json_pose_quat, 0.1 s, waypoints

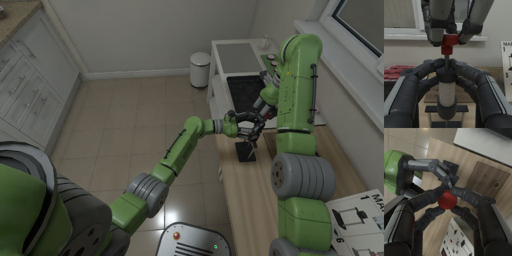R 562 -155 305, 0 0 -100, 61 -80 0, 8, tips 19 -13 145, 18 11 145, -18 11 145, -18 -13 144. L 558 -152 242, 28 -96 0, -96 -28 -1, 2, tips 18 7 146, 18 -12 146, -18 -22 146, -18 20 146. Base. Camera 102 16 811, 55 13 -82, 22 -97 0
{"right": {"position": [0.562, -0.155, 0.305], "rotation": [0.001, -0.948, -0.320, -0.002], "gripper": 0.008, "thumb": [0.019, -0.013, 0.145], "index": [0.018, 0.011, 0.145], "middle": [-0.018, 0.011, 0.145], "ring": [-0.018, -0.013, 0.144]}, "left": {"position": [0.558, -0.152, 0.242], "rotation": [0.424, 0.563, -0.426, 0.566], "gripper": 0.002, "thumb": [0.018, 0.007, 0.146], "index": [0.018, -0.012, 0.146], "middle": [-0.018, -0.022, 0.146], "ring": [-0.018, 0.020, 0.146]}, "base": [0.000, 0.000, 0.000]}

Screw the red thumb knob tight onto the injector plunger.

{"right": {"position": [0.562, -0.155, 0.301], "rotation": [0.000, -0.925, -0.380, -0.002], "gripper": 0.010, "thumb": [0.019, -0.014, 0.145], "index": [0.018, 0.012, 0.145], "middle": [-0.018, 0.012, 0.145], "ring": [-0.018, -0.014, 0.144]}, "left": {"position": [0.557, -0.152, 0.243], "rotation": [0.424, 0.565, -0.420, 0.570], "gripper": 0.000, "thumb": [0.019, -0.005, 0.141], "index": [0.019, 0.005, 0.139], "middle": [-0.017, -0.003, 0.139], "ring": [-0.017, 0.006, 0.141]}, "base": [0.000, 0.000, 0.001]}
